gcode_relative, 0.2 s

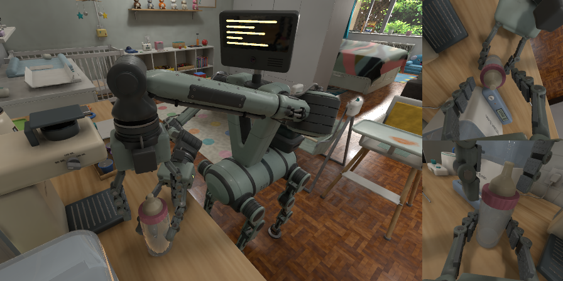R 663 290 68, 72 62 -31, 65 -76 0, 54. L 664 290 143, 2 0 -100, -97 24 -2, 80. Camera 736 575 461, -51 -68 -53, -80 60 1

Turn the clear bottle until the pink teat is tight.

T1 G91 G1 X0.0 Y0.0 Z0.0 A0.0 B0.0 C0.0 S48.4
T2 G91 G1 X0.1 Y-0.6 Z23.8 A0.3 B-4.0 C0.0 S80.2
